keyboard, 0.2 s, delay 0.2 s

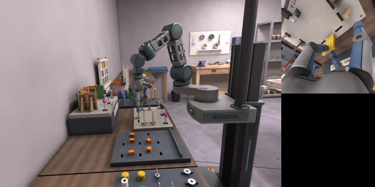R -30 296 953, -4 99 16, -100 -3 -4, 1, tips 0 -10 156, 101 0 155, 0 10 156, -98 0 156. Base. Camera 402, -1 24 97, 100 5 0

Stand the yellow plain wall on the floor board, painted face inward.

> f5 w1 x1 index -2 0 1 middle 0 -1 -1
